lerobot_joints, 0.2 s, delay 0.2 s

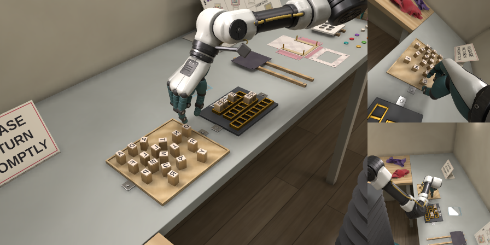R joints -1 38 94 51 -58 -21, 435 -402 65, -1 1 -100, 94 35 0, 14, tips 15 27 124, 15 68 126, 6 43 74, -10 41 66, -21 39 59. Torso joints 456. Base. Camera 737 274 604, -31 -74 -60, -91 41 -3
{"j1.pos": -0.8, "j2.pos": 38.0, "j3.pos": 94.0, "j4.pos": 51.1, "j5.pos": -57.6, "j6.pos": -21.1, "grip.pos": 15, "thumb_x.pos": 15.4, "thumb_y.pos": 26.5, "thumb_z.pos": 124.1, "index_x.pos": 14.9, "index_y.pos": 68.0, "index_z.pos": 125.6, "middle_x.pos": 6.2, "middle_y.pos": 43.5, "middle_z.pos": 74.2, "ring_x.pos": -9.6, "ring_y.pos": 40.5, "ring_z.pos": 66.0, "little_x.pos": -21.3, "little_y.pos": 38.9, "little_z.pos": 59.5, "t1.pos": 456.0, "forward.pos": 0.0, "left.pos": 0.0, "turn_left.pos": 0.0}

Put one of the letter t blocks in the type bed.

{"j1.pos": 12.4, "j2.pos": 18.4, "j3.pos": 82.5, "j4.pos": 8.8, "j5.pos": -59.4, "j6.pos": 15.6, "grip.pos": 15, "thumb_x.pos": 15.5, "thumb_y.pos": 26.3, "thumb_z.pos": 124.2, "index_x.pos": 14.7, "index_y.pos": 67.5, "index_z.pos": 125.6, "middle_x.pos": 6.1, "middle_y.pos": 43.6, "middle_z.pos": 74.4, "ring_x.pos": -9.6, "ring_y.pos": 40.8, "ring_z.pos": 65.9, "little_x.pos": -21.2, "little_y.pos": 38.7, "little_z.pos": 59.7, "t1.pos": 456.0, "forward.pos": 0.0, "left.pos": -0.2, "turn_left.pos": 0.0}
